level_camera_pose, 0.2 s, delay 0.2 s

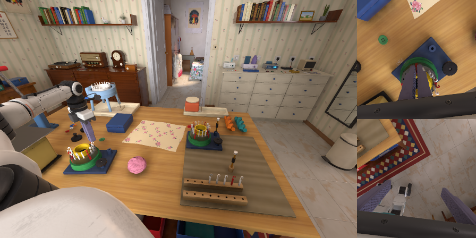R 434 189 -16, 0 100 0, 70 0 -72, 128. L -432 453 552, 0 100 0, 84 0 -54, 6. Base. Head 46 32. Camera 572, 0 52 85, 100 0 0
R609547246500600500570500428128 L392613388500600500584500446006 B500500500 E500500

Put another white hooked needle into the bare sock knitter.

L403603384500600500582500443022 E499500
